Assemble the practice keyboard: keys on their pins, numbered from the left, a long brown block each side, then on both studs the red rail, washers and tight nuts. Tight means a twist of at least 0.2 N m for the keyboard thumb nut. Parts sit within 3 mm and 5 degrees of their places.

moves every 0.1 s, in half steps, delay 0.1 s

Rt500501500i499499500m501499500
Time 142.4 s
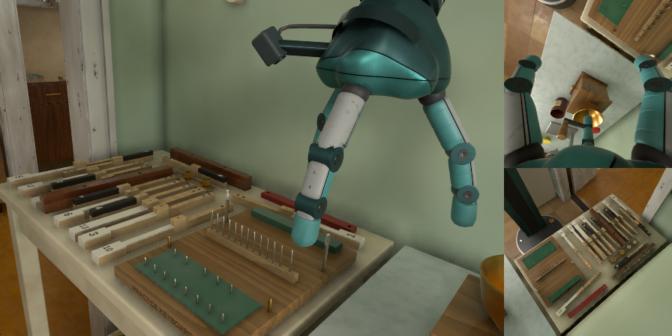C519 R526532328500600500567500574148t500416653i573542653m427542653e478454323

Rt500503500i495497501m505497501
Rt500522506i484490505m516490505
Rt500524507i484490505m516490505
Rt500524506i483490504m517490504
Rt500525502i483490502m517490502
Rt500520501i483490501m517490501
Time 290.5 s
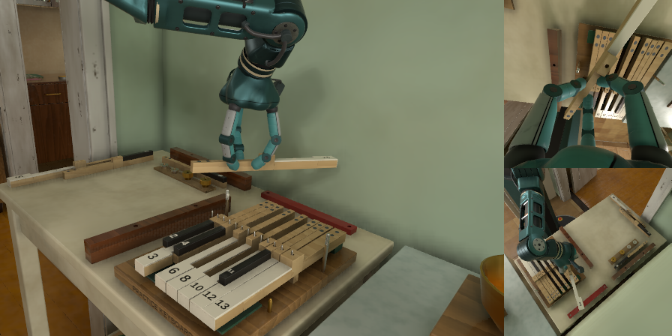C519 R500552409496600496550499413023t500488654i521512653m479512653e448480379

R491510491500434491500
R494510494500434491500
R497508496501432489500
R499508497501434489500
R498508499499434490500
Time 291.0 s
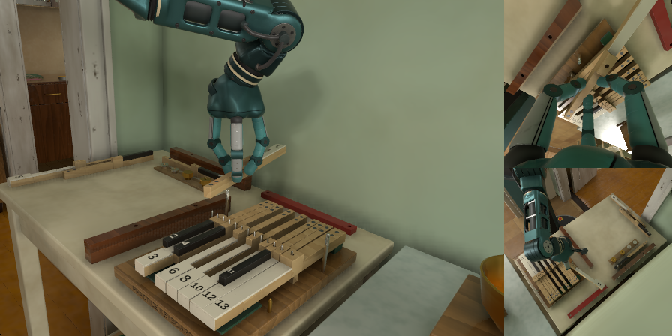C519 R498555406508600499594492466023t500488654i521512653m479512653e449478382

R500506500498432492500
R499504502498432495500
R501502503498434495500
R499502502496434495500
R499502502496434495500
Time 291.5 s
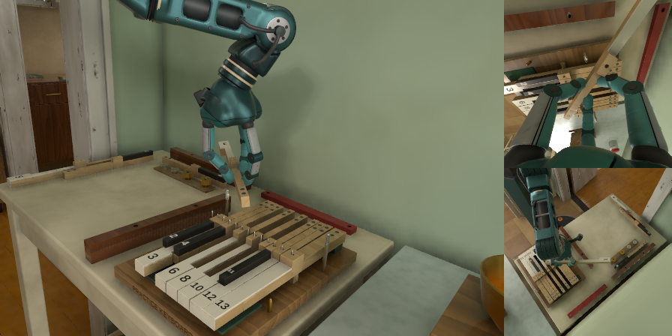C519 R498557406514599504597486522023t500488654i521512653m479512653e448477386

R501500503497432498500
R499498502496432500500
R499496502495434502500
R496498503495434502500
R498496503495432502500
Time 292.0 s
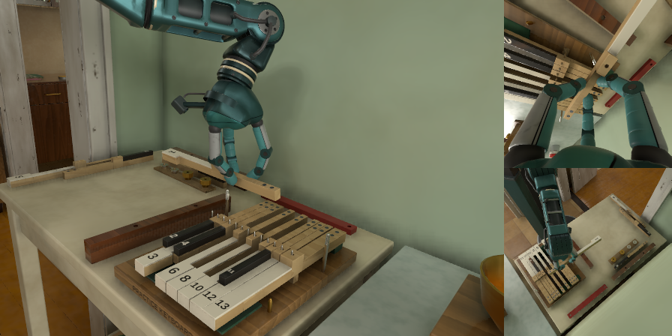C519 R498557406510599509559487579023t500488654i521512653m479512653e443482390

R496498503495432502500
R498498503497432501500
R496498503497434501500
R496498503496434500500
R496500503494432499500
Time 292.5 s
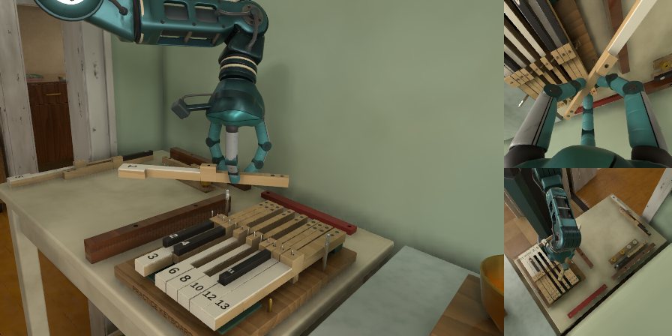C519 R497556407503599510507490599023t500488654i521512653m479512653e438489390

R496502503495434497500
R496504503495434497500
R496506503494436494500
R496506500493442492500
R496510500495450493500
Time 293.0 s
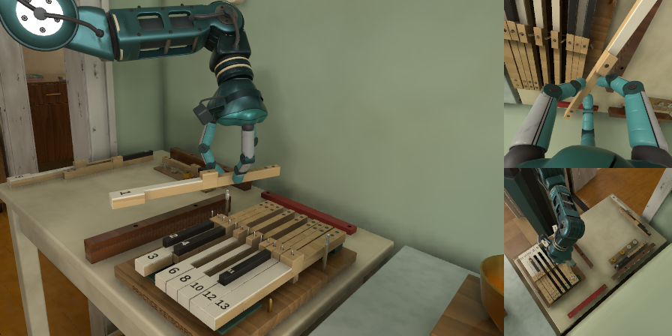C519 R496557407501600504442497581023t500488654i521512653m479512653e426501387

R497524501496466495500
R499536502497484498500
R500526500498494499500
hold
hold
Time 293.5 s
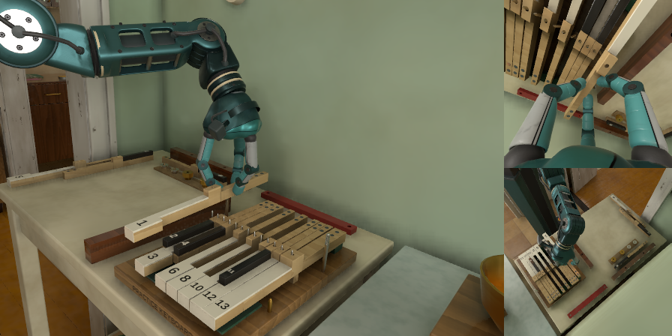C519 R496563407504600502425502567023t500488654i521512653m479512653e423504386

hold
hold
hold
hold
R500504500
R500508500
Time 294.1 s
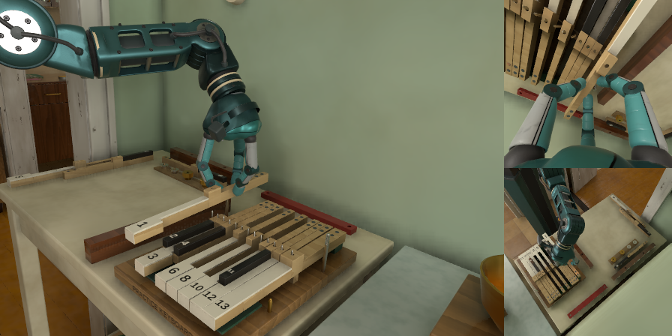C519 R496563407504600502426502567023t500488654i521512653m479512653e423504386

R498510499500502500500
R498510499
R500508500
R500508500
R500506500
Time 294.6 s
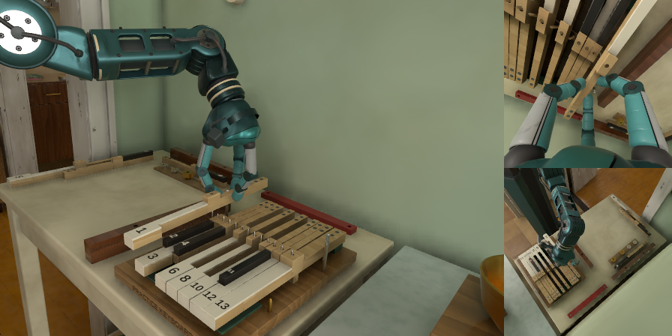C519 R496566407504600502426501567023t500488654i521512653m479512653e423504386

R497504501
R497504501
R499504502
R500506500
R500506500
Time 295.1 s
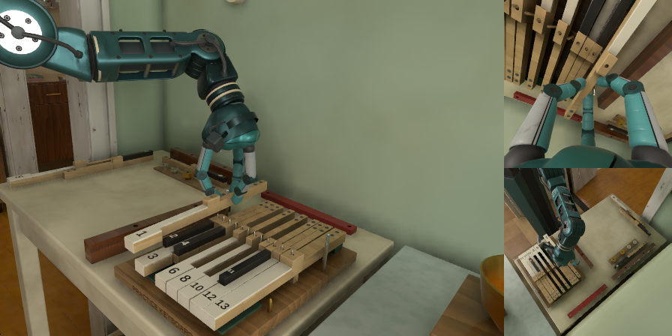C519 R496567407504600502426502567023t500488654i521512653m479512653e423504386

R500508500
R501510498
R501512498
R500512500
R500512500
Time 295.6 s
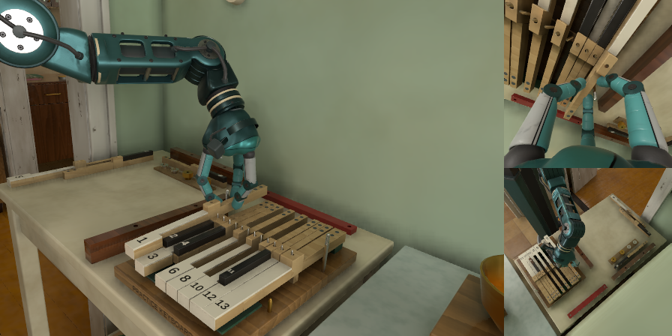C519 R496570407504600502426501567023t500488654i521512653m479512653e424503386

R500512500
R500508500
hold
hold
Rt500495499i505503500m495503500
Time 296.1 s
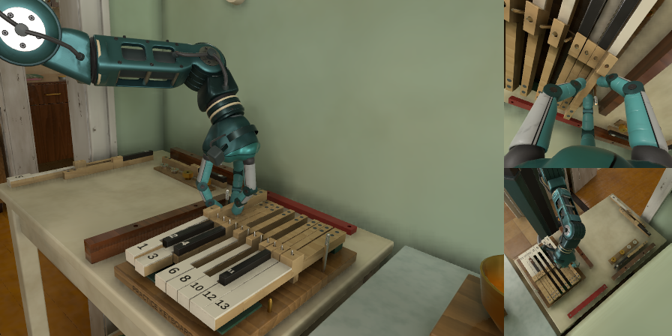C519 R496572407504600502426502567023t500488654i521512653m479512653e424503387

Ri504502499m496502499
Rt500495499i504502499m496502499
Rt500495499i505503500m495503500
Rt500495500i503502501m497502501
Rt500498500
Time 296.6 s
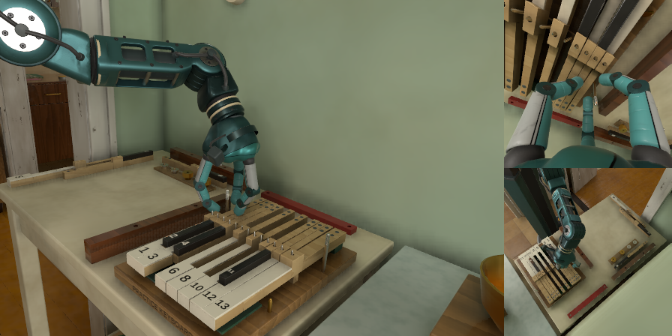C519 R496572407504600502426502567037t500480653i527515652m473515652e424503387

Rt500501500
hold
Rt500502500
Rt500501500
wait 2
R500472500500502500500t500496500i495497500m505497500
R498446503502508501500
R493444512502534505500i494497500m505497500
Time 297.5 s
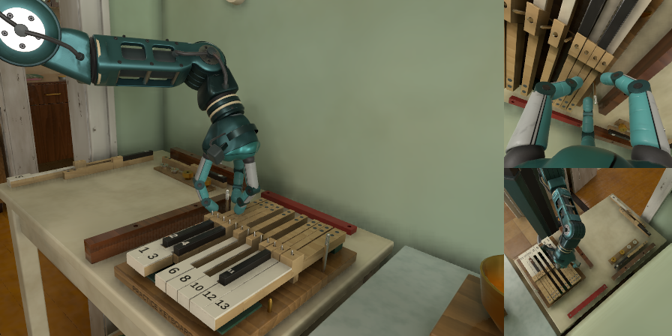C519 R496568407504600502427501568036t500480653i525515653m475515653e424503386

R488456525502560508500t500500499i498499499m502499499
R479464546503574506500t500499500i497498500m503498500
R468474562503582504500
R458484575503584502500t500499500i498499500
R451490585505584498500
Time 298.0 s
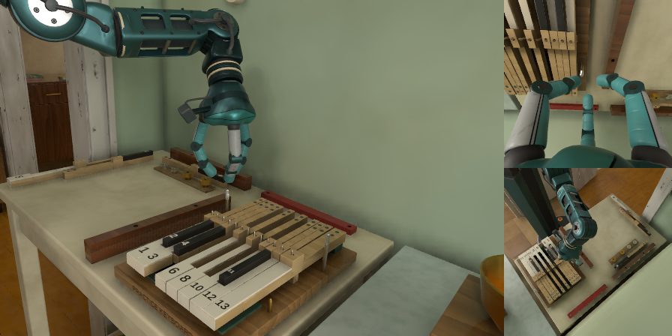C519 R490558419502600504480496598030t500478653i520512653m479512653e432490399

R446494589508582498500
R443498590511582497500
R444498588513582498500
R443494587514582499500
R442488584514584503500
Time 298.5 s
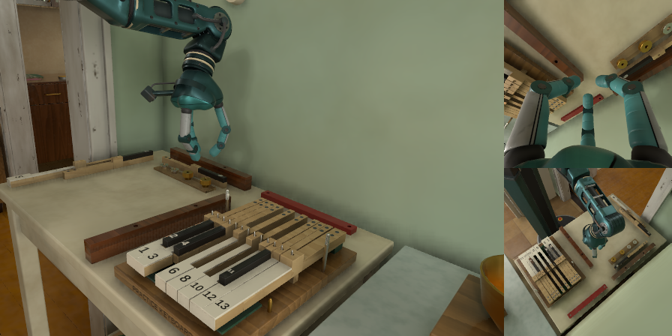C519 R477557441510599508548488587029t500477652i520511653m480511653e433479410

R437484581512584507500
R435476581508582511500
R429470582505580512500
R428462584502574513500
R427462583502570513500
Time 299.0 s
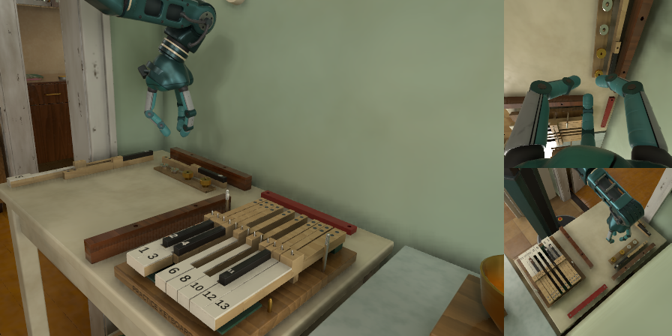C519 R458551465510599505597489521029t500477652i520511653m480511653e426477418

R430454585503566511500
R431452583502562508500
R436450583501558507500
R437450581501556507500
R443452574499550506500
